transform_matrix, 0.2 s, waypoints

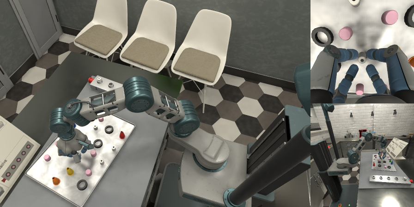R 630 163 52, 0 -1 -100, 79 62 0, 31, tips 0 -25 157, 25 0 158, 0 25 157, -25 0 158. Base. Camera 228 496 993, 13 -59 -79, -96 -28 5
matrix: -0.617 0.787 -0.001 0.630 0.787 0.617 -0.006 0.163 -0.005 -0.004 -1.000 0.052; gripper: 0.031; thumb: 0.000 -0.025 0.157; index: 0.025 0.000 0.158; middle: 0.000 0.025 0.157; ring: -0.025 0.000 0.158
base: 0.000 0.000 0.000

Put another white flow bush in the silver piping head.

matrix: -0.617 0.787 0.002 0.630 0.787 0.617 0.002 0.163 0.001 0.003 -1.000 0.045; gripper: 0.023; thumb: 0.000 -0.022 0.157; index: 0.021 0.000 0.157; middle: 0.000 0.021 0.157; ring: -0.021 0.000 0.158
